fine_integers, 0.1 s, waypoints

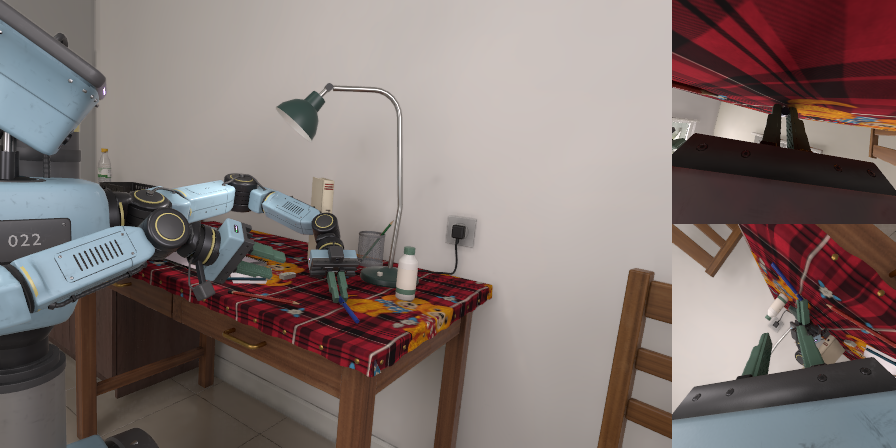R 353 337 115, 18 93 -32, -62 -14 -77, 36. L 347 538 16, 70 -42 -58, 52 85 1, 9. Camera 981 -156 319, -68 72 -15, 71 70 7
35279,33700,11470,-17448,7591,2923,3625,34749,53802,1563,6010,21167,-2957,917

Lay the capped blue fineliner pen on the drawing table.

35281,33755,11458,-17455,7508,2894,3625,34728,53830,1575,6006,21173,-2966,3018
